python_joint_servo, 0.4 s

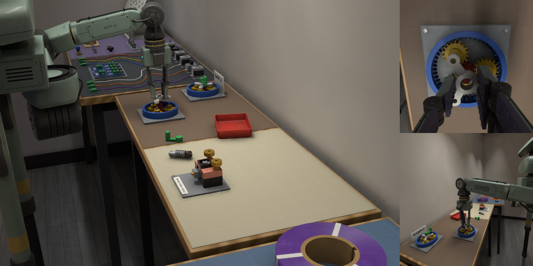R joints -101 102 74 108 -107 -100 79, 547 316 79, 0 0 -100, 100 0 0, 24. Torso joints 607. Base. Camera 248 -1211 592, 25 89 -39, 96 -29 -4
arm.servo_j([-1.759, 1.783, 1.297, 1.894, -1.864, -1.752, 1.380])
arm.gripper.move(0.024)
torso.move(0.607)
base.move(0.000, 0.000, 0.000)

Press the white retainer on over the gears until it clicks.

arm.servo_j([-1.766, 1.760, 1.336, 1.923, -1.832, -1.717, 1.372])
arm.gripper.move(0.013)
